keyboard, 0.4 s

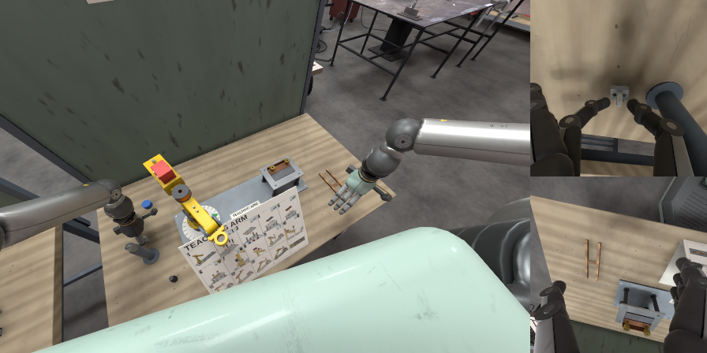R 313 621 354, 3 99 17, -70 14 -70, 126, tips 0 -86 138, 23 85 140, 0 85 140, -23 84 140. L -517 810 241, -16 98 -14, 64 0 -77, 24, tips 0 21 144, 23 -103 129, 0 -20 146, -23 -99 132. Base. Camera 836, 0 83 56, 100 0 0

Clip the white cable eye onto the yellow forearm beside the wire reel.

L> f6 x24 thumb 0 -13 -4 index 0 2 1 middle 0 19 -7 ring 0 2 2
